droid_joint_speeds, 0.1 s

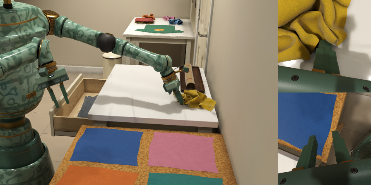R joints 91 41 -83 129 102 -114 -12, 446 -138 971, 38 1 -93, -65 -71 -27, 28. L joints 83 17 -78 18 84 -58 36, 751 356 847, 47 13 -87, 26 -97 0, 0. Torso joints 296. Base. Camera 1171 -972 1461, -40 83 -38, 90 44 2

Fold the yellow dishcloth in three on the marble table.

[0.00, 0.00, 0.00, 0.00, 0.00, 0.00, -0.01, 0.74, 0.00, -0.01, 0.00, -0.02, 0.00, 0.00, -0.01, 0.97, 0.000, 0.000, 0.000, 0.00]
